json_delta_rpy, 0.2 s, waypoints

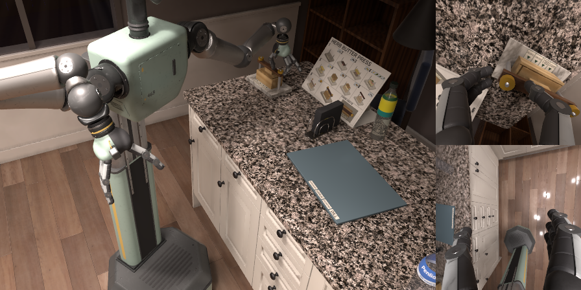R 380 -383 452, 43 8 -90, -38 -89 -26, 126, tips 0 -75 145, 23 74 147, 0 74 147, -23 74 147. L 150 853 147, 2 4 -100, -100 -2 -2, 56, tips 0 38 145, 23 -35 146, 0 -36 147, -23 -102 129. Base. Camera 989 -878 1187, -45 63 -63, 81 58 1

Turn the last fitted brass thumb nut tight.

{"right": {"position": {"x": 0.0, "y": -1.3, "z": -0.4}, "rotation": {"roll": 0.1, "pitch": 0.0, "yaw": 0.0}, "index": {"index_x": 0.0, "index_y": -0.1, "index_z": 0.0}, "middle": {"middle_x": 0.0, "middle_y": -0.1, "middle_z": 0.0}, "ring": {"ring_x": 0.0, "ring_y": -0.1, "ring_z": 0.0}}, "left": {"position": {"x": -6.8, "y": -41.9, "z": 30.0}, "rotation": {"roll": 12.4, "pitch": -1.6, "yaw": 0.1}, "thumb": {"thumb_x": 0.0, "thumb_y": 0.2, "thumb_z": -0.8}, "index": {"index_x": 0.0, "index_y": 0.2, "index_z": -0.2}, "middle": {"middle_x": 0.0, "middle_y": 0.6, "middle_z": -0.8}, "ring": {"ring_x": 0.0, "ring_y": 0.2, "ring_z": 0.3}}, "base": {"forward": 0.7, "left": -0.5, "turn_left": 0.0}}
